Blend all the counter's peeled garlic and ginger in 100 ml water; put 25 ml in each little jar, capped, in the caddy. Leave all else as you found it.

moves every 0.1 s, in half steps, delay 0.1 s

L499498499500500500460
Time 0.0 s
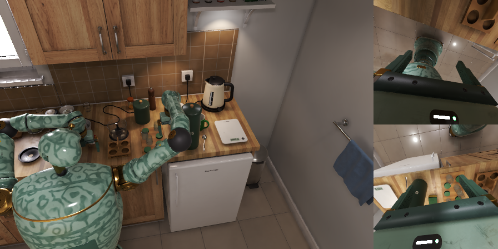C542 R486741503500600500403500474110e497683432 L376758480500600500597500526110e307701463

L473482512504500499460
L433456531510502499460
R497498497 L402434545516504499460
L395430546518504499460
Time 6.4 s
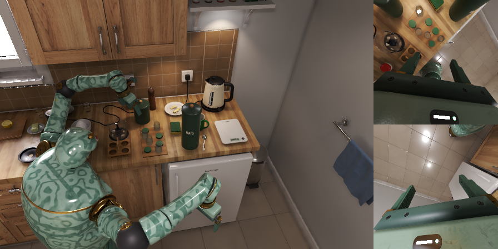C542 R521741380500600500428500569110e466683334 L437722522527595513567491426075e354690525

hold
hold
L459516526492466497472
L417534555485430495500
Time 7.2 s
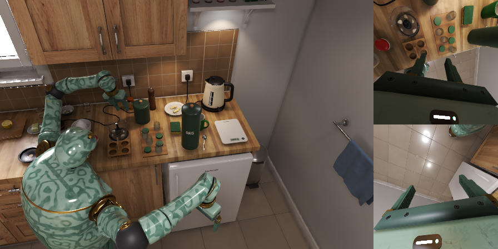C542 R521741380500600500428499569110e466683334 L413732538522596515597480490047e332701531

L397542569485412493500
L396542568485412493500
L394542569486410491500
L397542569489412491500
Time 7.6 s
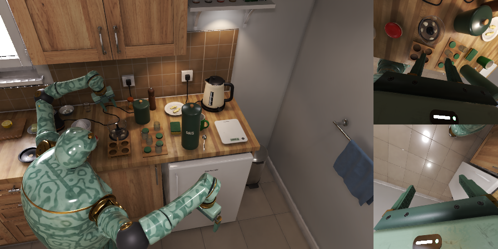C542 R521741380500600500428499569110e466683334 L391741551517597517582476552047e315712531

L398542568489412491500
L398542568489412491500
L397544569492410491500
L397542569493412490500
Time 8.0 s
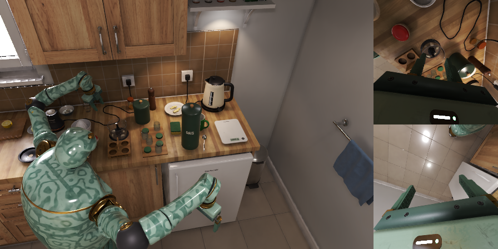C542 R521741380500600500428499569110e466683334 L370750565512597519533478592047e302723527

L397542569493412490500
L397542569495412489500
L397542569496410490500
L397540569497412489500
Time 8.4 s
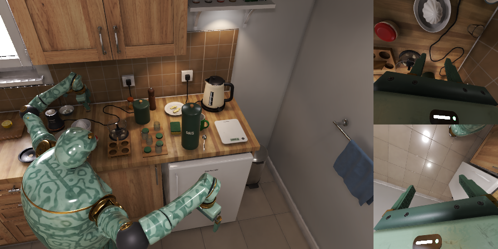C542 R521741380500600500428500569110e466683334 L349760579507598521470482594047e295732523

L397540569499412487500
L397542569499412487500
L396542570500410486500
L398542570503412486500
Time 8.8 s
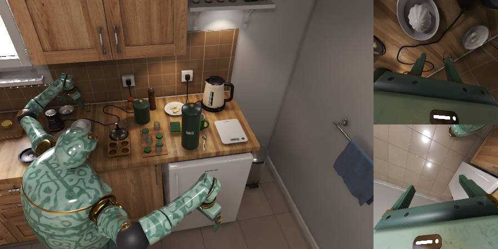C542 R521741380500600500428500569110e466683334 L327768593502597522419489557047e292735521

L398542570503410486500
L400542569504414487500
L408554566504420487500
L427562560506434489500
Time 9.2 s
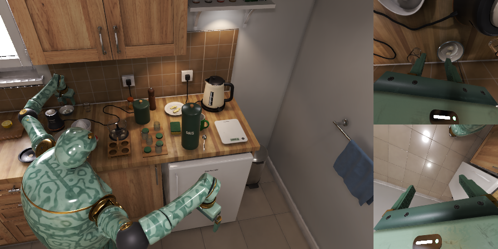C542 R521741380500600500428500569110e466683334 L307779606497597524400497499047e294734523

L458542537504460493500
L486514517504486499500
hold
hold
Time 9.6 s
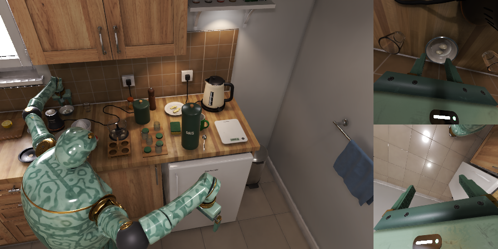C542 R521741380500600500428500569110e466683334 L301784611495597525402500481047e297734525

L500498500
L500498500500500500500e499494499
Le499494501
hold
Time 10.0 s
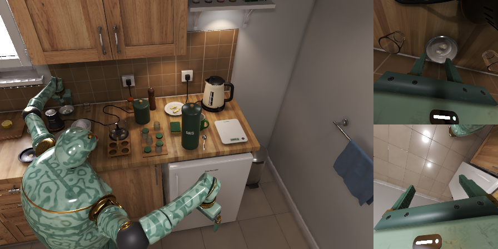C542 R521741380500600500428500569110e466682334 L301784611495597525402500481047e297733525

hold
hold
L489528494500494500489
L478554488500488500500
